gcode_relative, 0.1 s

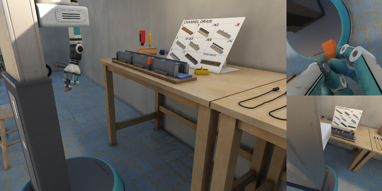R 180 277 743, -38 -10 -92, 91 13 -39, 18, tips 0 29 98, 14 -2 148, 6 -9 116, -6 -10 115, -18 -4 150. Base. Camera -262 -899 1100, 64 69 -34, 73 -68 -1

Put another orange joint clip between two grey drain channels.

G91 G1 X12.0 Y2.9 Z20.8 A-1.0 B-2.8 C-2.0 S17.8
